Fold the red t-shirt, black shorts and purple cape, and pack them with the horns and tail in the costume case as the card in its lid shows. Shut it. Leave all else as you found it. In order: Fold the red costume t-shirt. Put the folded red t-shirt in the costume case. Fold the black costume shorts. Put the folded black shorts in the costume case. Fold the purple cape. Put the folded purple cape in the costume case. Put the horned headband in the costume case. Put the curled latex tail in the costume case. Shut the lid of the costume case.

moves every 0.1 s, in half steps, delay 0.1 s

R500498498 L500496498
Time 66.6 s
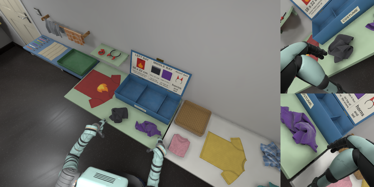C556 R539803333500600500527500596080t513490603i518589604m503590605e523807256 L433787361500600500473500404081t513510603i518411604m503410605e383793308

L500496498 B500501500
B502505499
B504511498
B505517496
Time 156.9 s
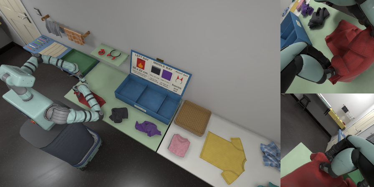C556 R350809462476596514418472549002t512534603i516549605m502549604e417789387 L364809486490599506415488551002t513466603i515452604m504452604e281736500

R542498471505500508500 L540498471504500502500e553492488
R542504471505500508500 L540502471502500504500
R542508469505500510500 L542506469502500504500
R542512469505500510500i501479490 L542510469
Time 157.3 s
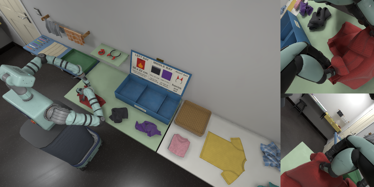C556 R361810455469593519420463548002t512534603i516549605m502549605e423789372 L375810479486599508416484551002t513466603i515452604m504452604e296735497

R540514471505500508500 L540512471504500502500
R538516473505500508500 L536514473504500502500
R536518473505500508500 L534516474502500502500
R532522474505500508500t505527486 L532522474502500502500
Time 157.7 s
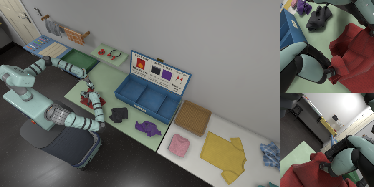C556 R370814449462590523423456546002t512534603i516549605m502549605e423789360 L384814473484598509416481551002t513466603i515452604m504452604e306738492

R530526476505500508500 L532526476504500502500
R528532478505500508500m502490495 L530530478504500502500
R528534480504500506500 L526532480502500502500
R519530485502500504500 L517528483
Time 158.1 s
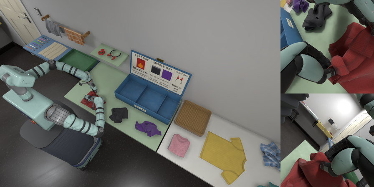C556 R377821444456586526426449544002t512535603i516550605m504549605e420791353 L391821469481598511417478551002t513466603i515452604m504452604e315744485

R511522491502500504500 L511520489502500500500
R504510494 L504510494
hold
hold
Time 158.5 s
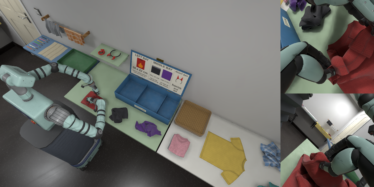C556 R379824443455585527427447544002t513535603i516550605m504549605e419792352 L393824467481597512417478551002t513466603i515452604m504452604e317746483

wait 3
R496498502 L496496500
hold
L496498500
L496498500
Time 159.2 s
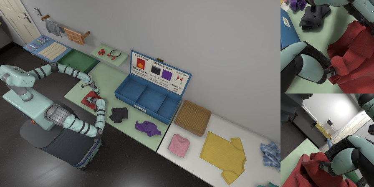C556 R379824443455585527427447544002t513535603i516550605m504549605e419793352 L393824467481597512417478551002t513466603i515452604m504452604e317746483

hold
hold
R500502496502500500500 L500500496
R502506494 L504506494500500502500
R507510492502500502500 L509510493
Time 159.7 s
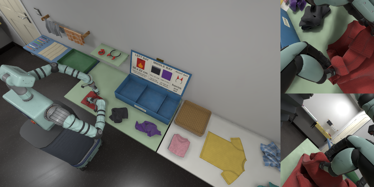C556 R379825443455585528427447544002t513535603i516550605m504549605e419793352 L393825467481597512417477551002t513466603i515452604m504452604e317746483

R511514489502500504500 L511514491t504473486
R513516489 L511516489
R511516489502500502500 L511514487502498500500e518510479
R511516489502500502500 L513514489m500509496e522512476
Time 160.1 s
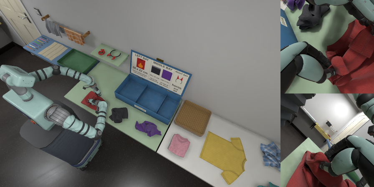C556 R382829441453583528428445543002t513535603i516550605m504549605e417793350 L396829465480597512417477550001t513466603i515452604m504452604e320750479

R511516489502500502500 L513516491i501519491e520518473
R509512491502500502500 L509512491500500500500e516516479
R506508494 L505506492
L502502496
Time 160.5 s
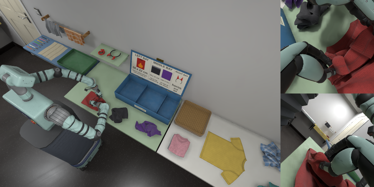C556 R385832439451582530429443542002t513535603i516550605m504549605e416794349 L399832463479597512417476550001t514466603i518452605m503452604e324753474

R498498500 Li498519491
hold
L496496500
hold
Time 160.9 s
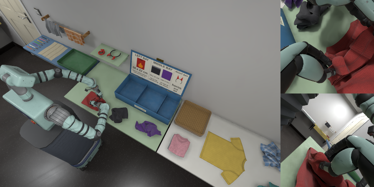C556 R385833439451582529429443542002t513535603i516550605m504549605e416794349 L400833463479597512417476550001t514466603i517452605m503452604e324753474

Li500520491m501509496
hold
Lt503472485
Lm500510496
Li500520490
hold
Lt504471484
Lm502510495
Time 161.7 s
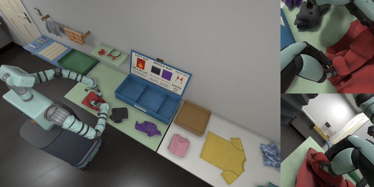C556 R385833439451582529429443542002t513535603i516550605m504549605e416794349 L400833463479597512417476550001t514467604i517453605m502453605e324753474

hold
hold
hold
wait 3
R498496500500500498500t504526486i500478490
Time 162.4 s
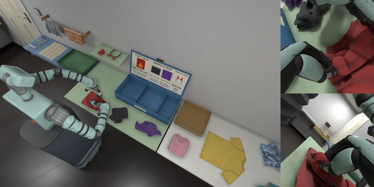C556 R385833439451582529429443542002t513535603i516550605m504549605e416794349 L400833463479597512417476550001t514467604i518453605m504453605e324753474

R498496500496500494500t503519491i500483493m500492497 L496496500498500498500t502478490i499515494m500507497
R496494500493500489500t501503498i501494497m499499499 L496494500496500496500t500494497i500503498m499499499
R496494502493500487500t500494501i501501499m499501500 L494492500496500494500t499503500i500498500m499498500
R496494502493500487500t500487501i502508500m499508500 L494494500497500492500t498511501i500491500m499491500
